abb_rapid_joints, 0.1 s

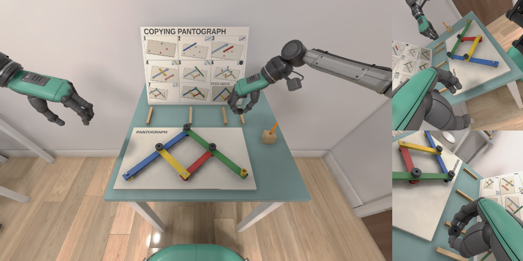R joints 93 45 -90 76 118 -64 -62, 578 -160 88, 1 -1 -100, 11 99 -1, 16, tips 15 32 123, 24 63 125, 5 63 125, -10 42 56, -22 42 51. L joints 91 82 -79 99 123 -78 -67, 452 333 164, -1 0 -100, -16 99 0, 50, tips 15 -14 124, 24 -80 125, 6 -80 126, -10 -40 66, -21 -39 59. Torso joints 210. Base. Head 0 40. Camera 155 0 474, 64 0 -77, 0 -100 0
T_ROB_R: MoveAbsJ [92.8,44.7,-89.9,75.6,117.9,-63.7,-62.1], vmax, fine, tool0;
T_ROB_R: g_MoveTo 15.9;
T_ROB_R: Set_thumb [15.3,31.7,123.5];
T_ROB_R: Set_index [23.6,62.6,124.9];
T_ROB_R: Set_middle [5.5,62.7,124.7];
T_ROB_R: Set_ring [-9.7,41.7,56.3];
T_ROB_R: Set_little [-21.9,41.5,51.1];
T_ROB_L: MoveAbsJ [91.3,81.6,-78.7,98.7,122.9,-77.7,-66.6], vmax, fine, tool0;
T_ROB_L: g_MoveTo 50.4;
T_ROB_L: Set_thumb [14.8,-14.2,124.3];
T_ROB_L: Set_index [23.9,-79.6,125.3];
T_ROB_L: Set_middle [6.0,-79.6,125.6];
T_ROB_L: Set_ring [-9.5,-40.3,65.9];
T_ROB_L: Set_little [-20.9,-38.9,59.5];
Set_torso [210.0];
Set_base [0.0,0.0,0.0];
Set_head [0.0,40.4];

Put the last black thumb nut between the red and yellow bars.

T_ROB_R: MoveAbsJ [91.4,41.7,-88.3,80.3,119.0,-71.2,-72.0], vmax, fine, tool0;
T_ROB_R: g_MoveTo 1.2;
T_ROB_R: Set_thumb [16.3,50.7,116.5];
T_ROB_R: Set_index [22.0,53.1,121.8];
T_ROB_R: Set_middle [5.5,52.7,120.7];
T_ROB_R: Set_ring [-10.3,42.8,55.7];
T_ROB_R: Set_little [-21.6,41.6,51.1];
T_ROB_L: MoveAbsJ [91.2,81.5,-78.7,98.5,122.9,-77.7,-66.7], vmax, fine, tool0;
T_ROB_L: g_MoveTo 50.2;
T_ROB_L: Set_thumb [14.5,-13.9,124.4];
T_ROB_L: Set_index [23.8,-79.6,125.3];
T_ROB_L: Set_middle [6.0,-79.6,125.5];
T_ROB_L: Set_ring [-9.5,-40.3,66.0];
T_ROB_L: Set_little [-20.7,-38.9,59.4];
Set_base [0.0,0.1,0.0];
